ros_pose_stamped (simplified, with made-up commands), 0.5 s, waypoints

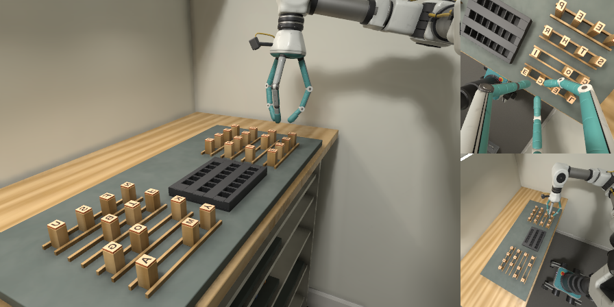R 419 -360 129, 0 16 -99, 0 -99 -16, 31, tips 0 -22 200, 19 11 199, -19 11 199. Base. Camera 154 386 339, 45 -82 -36, -88 -48 -1
pose: {position: {x: 0.4185, y: -0.3604, z: 0.1291}, orientation: {x: -0.997, y: -0.001, z: 0.001, w: 0.080}}
gripper: {position: 0.0315}
thumb: {thumb_x: 0.0000, thumb_y: -0.0219, thumb_z: 0.1997}
index: {index_x: 0.0194, index_y: 0.0108, index_z: 0.1995}
middle: {middle_x: -0.0192, middle_y: 0.0113, middle_z: 0.1993}
base: {forward: 0.0000, left: 0.0000, turn_left: 0.000}

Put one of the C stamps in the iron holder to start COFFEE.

pose: {position: {x: 0.4184, y: -0.3531, z: 0.0662}, orientation: {x: -0.997, y: 0.000, z: 0.001, w: 0.080}}
thumb: {thumb_x: 0.0000, thumb_y: -0.0218, thumb_z: 0.1996}
index: {index_x: 0.0197, index_y: 0.0109, index_z: 0.1996}
middle: {middle_x: -0.0194, middle_y: 0.0108, middle_z: 0.1996}
